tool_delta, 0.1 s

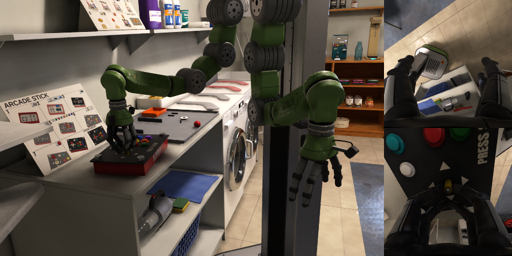R -267 395 1075, 0 100 0, 93 0 -37, 9, tips 18 -12 147, 18 13 146, -18 5 145, -18 -6 146. L 298 402 734, 0 100 0, -79 0 -62, 126, tips 18 74 147, 18 -74 147, -18 -74 147, -18 74 147. Base. Camera 477, -1 29 96, 100 5 0

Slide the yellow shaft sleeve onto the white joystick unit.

R500500499500500500491t500503499i500496499m500497499r500503499 L500500500
